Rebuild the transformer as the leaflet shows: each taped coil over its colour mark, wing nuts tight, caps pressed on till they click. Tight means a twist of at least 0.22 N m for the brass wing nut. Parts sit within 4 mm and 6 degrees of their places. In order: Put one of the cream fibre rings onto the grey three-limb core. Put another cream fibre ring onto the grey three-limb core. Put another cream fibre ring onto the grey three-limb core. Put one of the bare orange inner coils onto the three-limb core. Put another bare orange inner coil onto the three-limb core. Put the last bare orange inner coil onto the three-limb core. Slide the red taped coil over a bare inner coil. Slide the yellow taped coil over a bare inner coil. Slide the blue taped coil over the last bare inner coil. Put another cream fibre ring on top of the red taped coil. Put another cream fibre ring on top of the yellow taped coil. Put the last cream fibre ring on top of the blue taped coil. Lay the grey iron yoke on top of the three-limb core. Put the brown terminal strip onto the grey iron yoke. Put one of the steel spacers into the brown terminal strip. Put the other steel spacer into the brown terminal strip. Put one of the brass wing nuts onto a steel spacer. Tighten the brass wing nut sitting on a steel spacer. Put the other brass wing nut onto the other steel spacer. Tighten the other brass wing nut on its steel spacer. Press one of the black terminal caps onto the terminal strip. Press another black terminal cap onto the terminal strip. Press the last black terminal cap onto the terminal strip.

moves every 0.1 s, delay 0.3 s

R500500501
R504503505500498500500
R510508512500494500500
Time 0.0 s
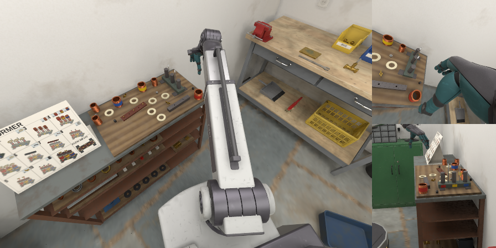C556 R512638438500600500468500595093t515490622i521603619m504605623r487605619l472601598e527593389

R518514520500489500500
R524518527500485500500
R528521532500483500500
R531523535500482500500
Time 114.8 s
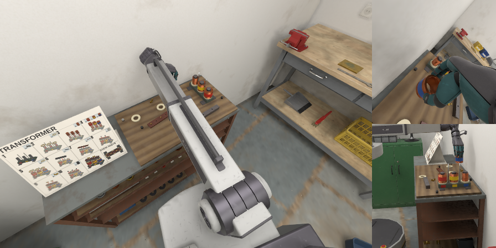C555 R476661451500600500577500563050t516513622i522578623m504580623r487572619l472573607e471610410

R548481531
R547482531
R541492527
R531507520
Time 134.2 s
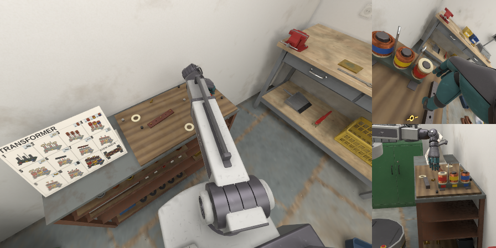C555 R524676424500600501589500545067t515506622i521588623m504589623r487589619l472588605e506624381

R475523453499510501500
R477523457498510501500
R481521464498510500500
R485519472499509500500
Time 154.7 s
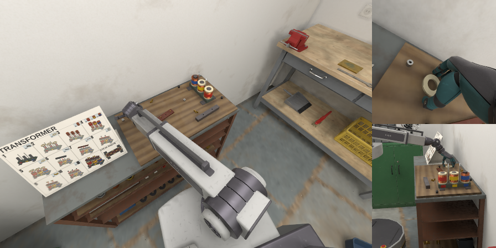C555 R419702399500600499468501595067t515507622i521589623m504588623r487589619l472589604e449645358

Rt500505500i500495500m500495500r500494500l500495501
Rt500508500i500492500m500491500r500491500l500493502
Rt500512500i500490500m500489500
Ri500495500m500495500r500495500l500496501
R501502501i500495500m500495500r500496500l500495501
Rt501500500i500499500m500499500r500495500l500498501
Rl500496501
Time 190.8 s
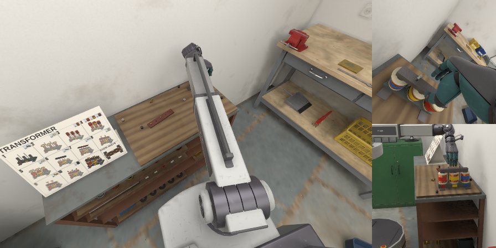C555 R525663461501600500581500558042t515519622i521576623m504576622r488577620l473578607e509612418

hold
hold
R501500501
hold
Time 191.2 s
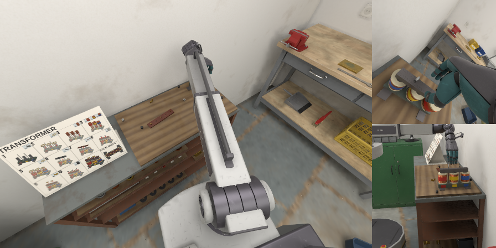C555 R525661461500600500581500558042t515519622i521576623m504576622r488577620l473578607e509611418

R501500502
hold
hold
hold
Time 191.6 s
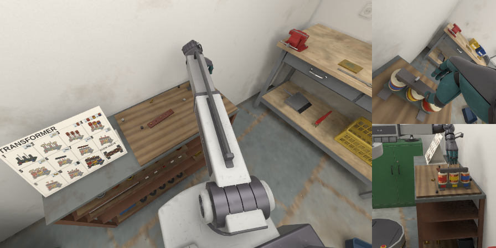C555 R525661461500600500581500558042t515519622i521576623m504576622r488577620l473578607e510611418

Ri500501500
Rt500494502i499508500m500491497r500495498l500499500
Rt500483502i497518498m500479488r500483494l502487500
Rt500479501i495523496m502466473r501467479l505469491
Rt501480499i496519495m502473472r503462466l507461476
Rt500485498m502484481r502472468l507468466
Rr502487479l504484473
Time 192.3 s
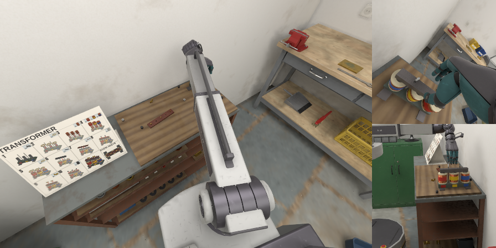C555 R525661461500600500581500558051t515509624i519588622m504561616r488566616l474571607e510611418

Ri500502500m500496493r501496491l502495484
Rr501499495
Rr500499498l501500498
Rr500500498l501500499
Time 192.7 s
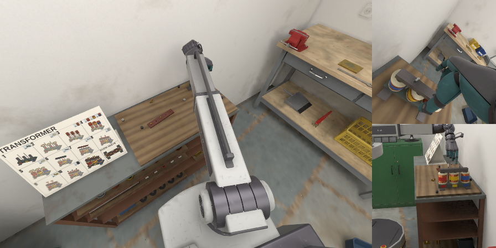C555 R525661461500600500581500558065t515491622i516603618m506539592r491532582l480533575e510611418

R500500500500497500500t500504500i499497501
R498498499500492500500t500507500i499494502
R493497494500485500500t500510500i499491503
R486499488500479500500t500511500i500490503
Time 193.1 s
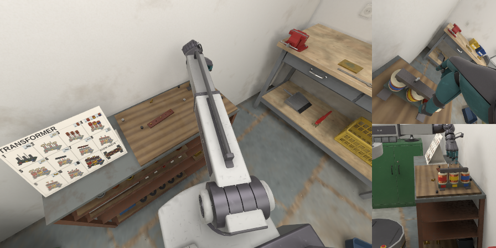C555 R525661461500600500581500559065t515490622i516604618m506536587r491531579l481532571e510611418

R477504480500476500500t500510496i500490498
R468510472500475500500t500512489i500489491
R463515467500475500500t500510487i500489486
R460518466500476501500t501509489i501491486
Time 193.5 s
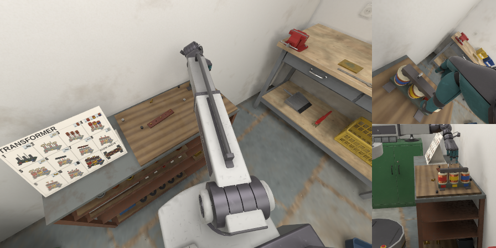C555 R519661456500600500559500581045t515503621i515591622m506536587r491531578l481532571e510611407

R459520465500477501500i501497493
R459522465500479501500t500501499i500501500
R459523465499480501500t500506498i501495499m500499498r500499498l501500499
R459524466499480501500t500502499i500498498m501500500r500500499l501500500
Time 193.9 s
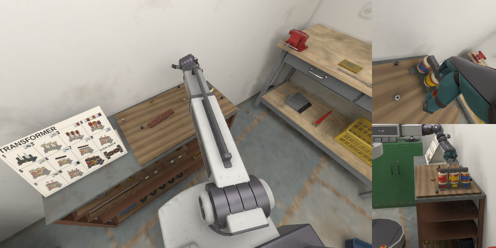C555 R504667442500600500530500595028t516515609i516580607m506536587r491531578l481532571e505618389

R459524466499480501500t500503499i500497499l501500500
R460525466499479501500t501506498i501494498m500499497r500499496l501499498
R460526466500478501500t500500499i500499499m500500501r501500500l501500500
R460527467499476501500t501503499i501496498m500499499r500500498l501500499
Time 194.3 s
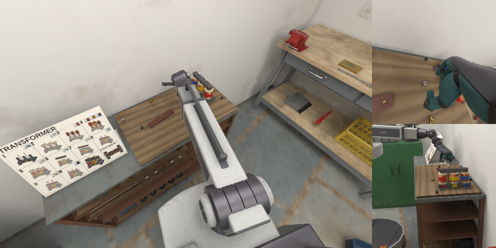C555 R486677426501600500499500600023t516519607i516577606m506536586r491531578l482532570e497626374

R465526470499476501500t500496501i500504500m500501502r500501502l500501502
R471523476499477501500
R479518483499479501500
R488513490499482501500
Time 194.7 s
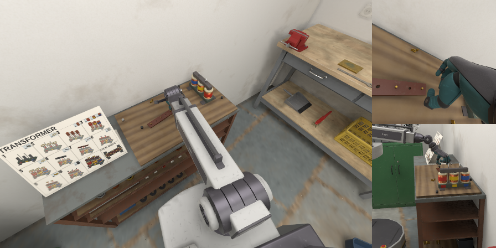C555 R469689410501600500464500593019t516521606i517574605m507535586r492531577l482532569e492635363

R494509495499486501500
R497506498499490501500
R499503500499494501500
hold
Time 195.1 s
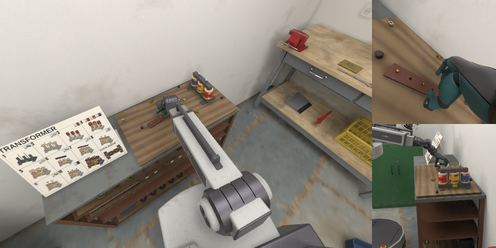C555 R461696403500600501438500579024t516518607i517578605m506536586r492532578l482532571e492640362

R500501501500500500500
hold
hold
hold
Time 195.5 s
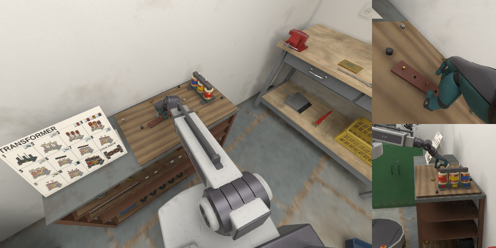C555 R460697403500600500433500574024t516518607i517578605m506536586r492532578l481533571e492641363

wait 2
R499508498
R498517496500499500500
R498518497
R499515499
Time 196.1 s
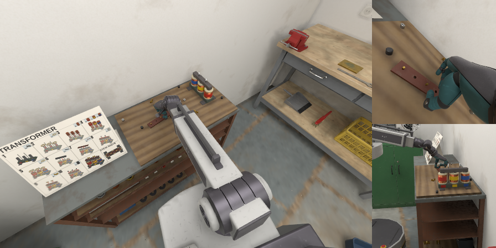C555 R460698402500600500433500574024t516518607i517578605m506536586r492532578l481533571e492642363

R500510500
R501507501
hold
R501501501
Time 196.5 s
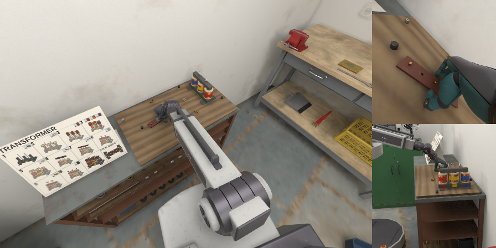C555 R459705401500600500432500573024t516518607i517578605m506536586r492532578l481533571e491647362

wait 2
Rt500503499i500496500
Rt500504498i500495500
Rt500504498i500495500
Rt501504499i501495500
Rt501505499i501495500
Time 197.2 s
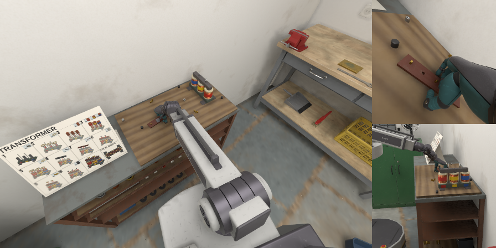C555 R459706401500600500432500573022t516519606i517576605m506536586r492532578l481533571e491648363

Rt500502500i500498500
Rt500504499i500496498m500499498r500499497l501499498
Rt500508498i501492497m500498496r500499496l502499496
Ri501491496m500498496r500499496
Rt501509498m500498496r500499496l502499496
Rt501509497m500498496r500499496l502499496
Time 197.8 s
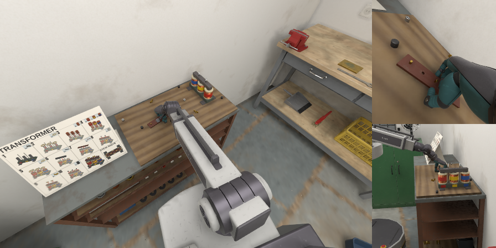C555 R459706401500600500432500573016t517523604i517572605m507536585r492531576l482532569e492648362

Rm500499496r500499496
Rm500499496r500499496l501499496
Rm500499496r500499496l501499496
Rm500499496r500499496
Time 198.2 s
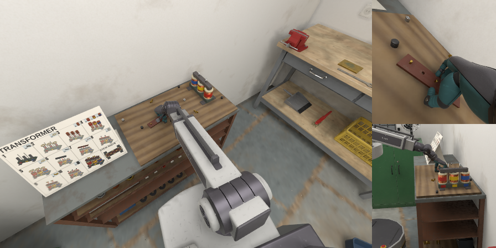C555 R459706401500600500432500573014t517523604i517572605m507533579r492530572l484530563e492648363

Rm500499496r500499496l500500498
Rm500499496r500499496
hold
Rm500500497r500500496l500501499
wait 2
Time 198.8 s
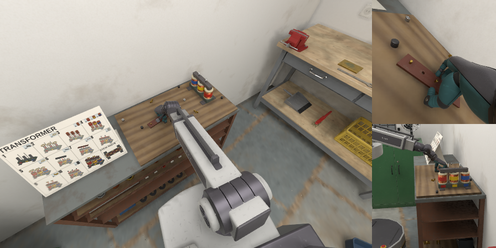C555 R459706401500600500432500573013t517523604i517572605m507532572r492528566l483530558e492648363

hold
hold
R500501501
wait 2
R500496500
R500492500
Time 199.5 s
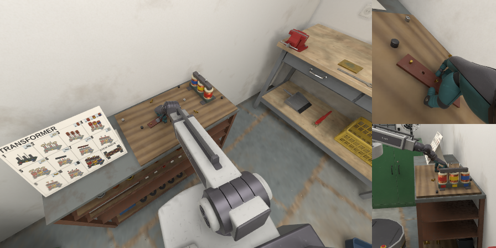C555 R459706401500600500432500573013t517523604i517572605m507532571r492528565l483530557e491648363

R500488501
R500487501
R501491501
R501497501
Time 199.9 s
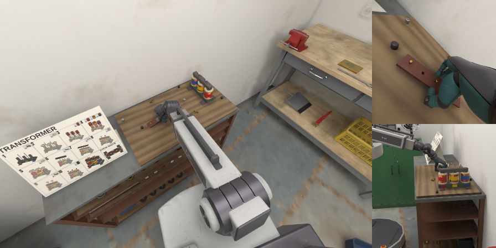C555 R459702401500600500432500573013t517523605i517572605m507532571r492528565l483530557e491645362

hold
hold
hold
R501497502499504500500
R503493503499509500500
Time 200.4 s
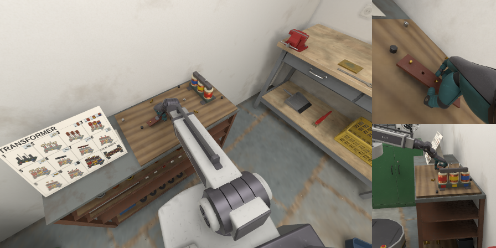C555 R459700401500600500432500573013t517523605i517572605m507532571r492528565l483530557e492643362

R507489506500513500500
R511486509501516500500
R515483514500518500500
R519481518500518500500
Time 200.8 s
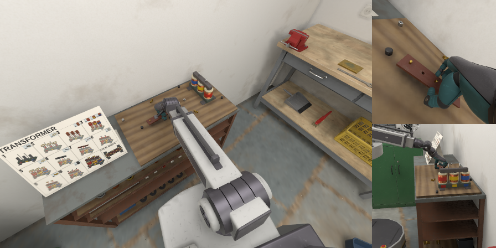C555 R461698402500600499442500581013t517523605i517572605m507532571r492528565l483530557e491641361

R524481521500518499500
R528479524500518499500
R531478527500518500500
R534478529500518500500
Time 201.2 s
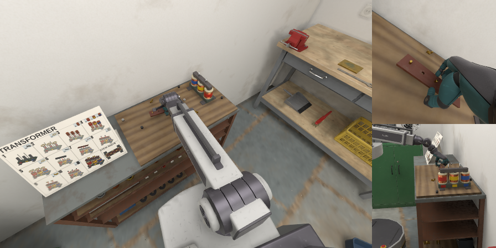C555 R469690410500600500466500594013t517523605i517572605m507532571r492528565l483530557e492635364

R535478530500518499500
R536478531500518499500
R537479532501518499500
R537479532501517499500t500509496i501492498m500501499r500501498l501501500
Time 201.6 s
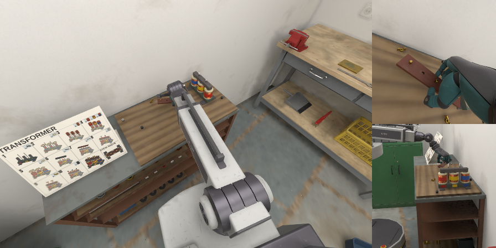C555 R483680422499600499493501600013t517523605i517572605m507532571r492528565l483530557e498627372

R538480532500517499500
R538481533500518499500
R536483532500518499500
R535483531500518499500
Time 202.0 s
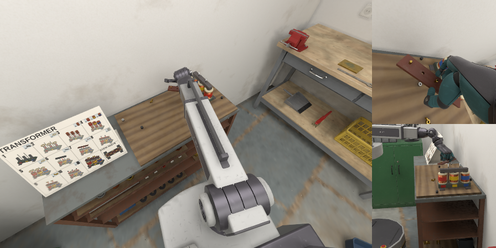C555 R499671436499600500520501598013t517524604i517572605m507533570r492529564l483531556e504619385

R534485529500518499500
R531488527500518499500
R529491524500518499500
R525493522501518500500
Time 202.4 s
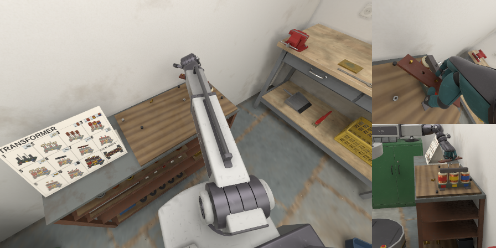C555 R514664450500600499546501589013t517524604i517572605m507533570r493529564l483531556e510613400

R520496518501518500500
R516499514500517499500
R510501509500514499500
R506503505500512499500
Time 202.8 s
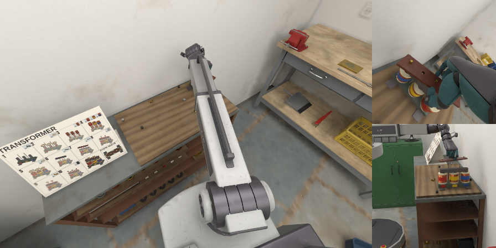C555 R524660460499600500569501573013t517524604i517572605m507533570r493529564l483531556e513611412

R503503503500509500500
R501502502500506500500
hold
R500501501
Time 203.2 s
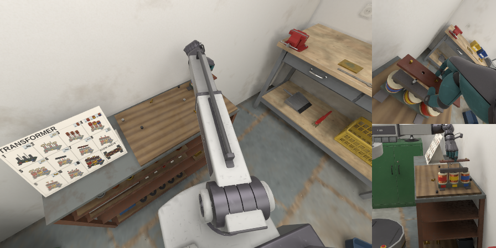C555 R528661462500600500581500559013t517524604i517572605m507533570r493529564l483531556e512611419

hold
hold
hold
hold
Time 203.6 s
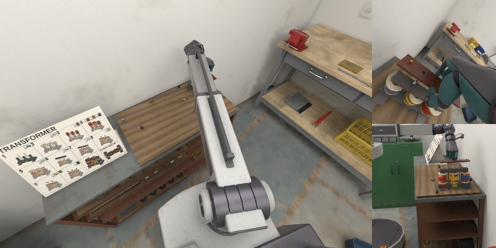C555 R528662463500600500582500557013t517524604i517572605m507533570r493529564l483531556e512612419

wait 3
R499500499
R498501498
R497502498
R496502498
R496502498500500501500
R497502497
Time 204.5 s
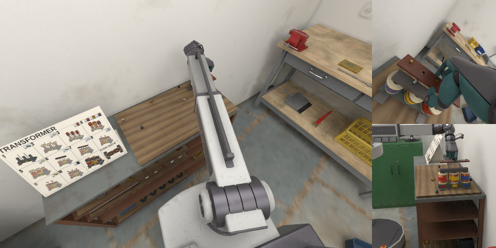C555 R527662462500600500582500557013t517524604i517572605m507533570r493529564l483531556e511612419

R497502497
R497503498501499500500
R497504499
R498504499
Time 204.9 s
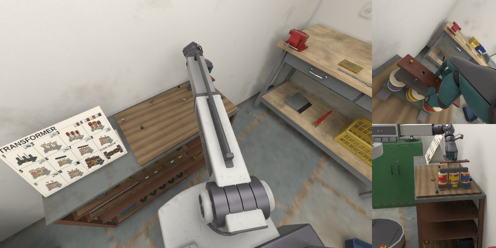C555 R525664460499600500582501557013t517524604i517572605m507533570r493529564l483531556e510613417

R500504500
R500505500
R500506500
R500505500
